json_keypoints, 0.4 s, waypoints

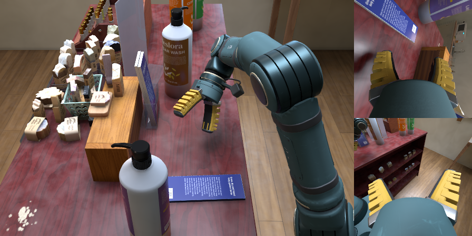R 385 -93 244, 59 73 -35, 81 -56 19, 87. L 236 498 105, -74 29 -61, -30 67 68, 70. Camera -420 376 700, 73 18 -66, 23 -97 -2
{"right": {"points": [314.5, -180.4, 286.3, 341.4, -62.9, 234.0, 428.0, -122.3, 254.6]}, "left": {"points": [325.4, 463.3, 177.8, 223.0, 527.7, 135.6, 249.9, 467.5, 74.3]}}

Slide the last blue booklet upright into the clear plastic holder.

{"right": {"points": [314.1, -180.4, 286.3, 341.1, -62.9, 234.0, 427.7, -122.4, 254.7]}, "left": {"points": [257.8, 461.9, 185.4, 156.3, 491.5, 113.1, 220.0, 452.9, 63.4]}}
